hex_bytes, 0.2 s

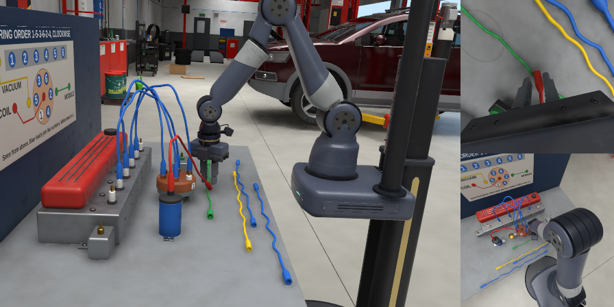R -38 436 1240, 5 100 7, 90 -1 -44, 23. Base. Camera 1293, 2 27 96, 100 -6 0

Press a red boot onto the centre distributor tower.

7D97FE8627FC801815C9A800800800
